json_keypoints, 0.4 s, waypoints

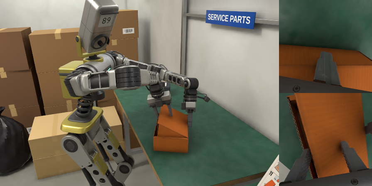R 409 -38 926, 24 14 -96, 97 4 25, 58. L 538 -28 874, 1 -31 -95, 3 -95 31, 0. Base. Camera 521 -1092 1469, -20 91 -37, 98 21 -4
{"right": {"points": [380.1, -54.7, 1041.6, 371.0, -39.4, 916.6, 446.6, -36.5, 935.9]}, "left": {"points": [535.9, 9.0, 988.4, 537.9, -37.7, 877.5, 537.4, -18.7, 871.3]}, "base": [0.0, 0.0, 0.000]}

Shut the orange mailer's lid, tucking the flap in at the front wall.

{"right": {"points": [361.7, -55.5, 1020.9, 364.9, -39.2, 896.0, 437.2, -36.6, 921.9]}, "left": {"points": [536.2, 9.3, 987.6, 537.7, -38.1, 876.9, 537.1, -19.2, 870.6]}}
